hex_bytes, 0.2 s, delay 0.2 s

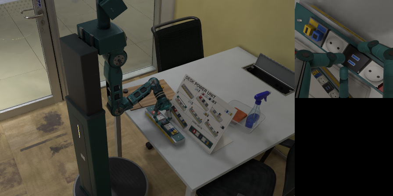R 146 1259 1367, 20 94 -29, -48 35 80, 38, tips 0 -7 138, 33 19 150, -33 19 151. Base. Camera 1323, 2 62 78, 100 -2 0

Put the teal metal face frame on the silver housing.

80180F82B800800800D77800800800800800800800800800800800800
